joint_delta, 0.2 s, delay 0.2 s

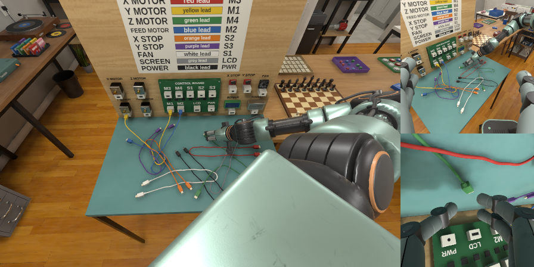R joints -43 74 121 5 -37 1, 429 -432 60, 68 -8 -73, 31 93 19, 25, tips 0 -22 146, 12 20 147, -12 20 147. L joints -15 146 116 45 66 148, 431 128 495, 0 -96 -29, -100 0 0, 126, tips 0 75 145, 12 -74 147, -12 -74 147. Torso joints 731. Base. Camera 107 -52 687, 45 -42 -78, -68 -73 0

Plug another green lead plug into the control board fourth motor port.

R590357452600492257500t500500500i500500500m500500500 B500500500
